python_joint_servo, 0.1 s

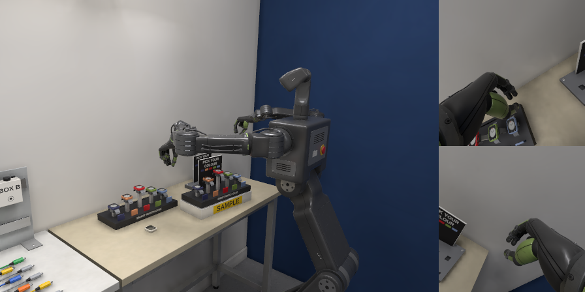R joints 96 74 -87 119 -131 57 -123, 539 -311 286, 38 0 -93, 93 0 38, 16, tips 15 31 125, 24 62 125, 6 62 125, -10 40 66, -22 39 59. L joints 90 44 -90 91 64 -64 53, 603 196 187, -1 -6 -100, -100 2 1, 13, tips 15 -33 124, 23 -62 125, 6 -61 125, -10 -40 66, -21 -39 59. Torso joints 474. Base. Camera -523 1310 657, 58 -78 -23, -80 -60 3
right.servo_j([1.675, 1.288, -1.525, 2.075, -2.292, 0.999, -2.143])
right.gripper.move(0.016)
right.move_thumb(0.015, 0.031, 0.125)
right.move_index(0.024, 0.062, 0.125)
right.move_middle(0.006, 0.062, 0.125)
right.move_ring(-0.010, 0.040, 0.066)
right.move_little(-0.022, 0.039, 0.059)
left.servo_j([1.570, 0.766, -1.566, 1.584, 1.111, -1.110, 0.928])
left.gripper.move(0.013)
left.move_thumb(0.015, -0.033, 0.124)
left.move_index(0.023, -0.062, 0.125)
left.move_middle(0.006, -0.061, 0.125)
left.move_ring(-0.010, -0.040, 0.066)
left.move_little(-0.021, -0.039, 0.059)
torso.move(0.474)
base.move(0.000, 0.000, 0.000)

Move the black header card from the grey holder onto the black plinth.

right.servo_j([1.673, 1.290, -1.525, 2.077, -2.294, 0.997, -2.142])
right.move_little(-0.021, 0.039, 0.060)
left.servo_j([1.595, 0.614, -1.585, 1.530, 1.084, -1.163, 1.022])
left.gripper.move(0.017)
left.move_thumb(0.015, -0.031, 0.125)
left.move_index(0.023, -0.063, 0.126)
left.move_middle(0.006, -0.062, 0.125)
left.move_little(-0.021, -0.039, 0.060)
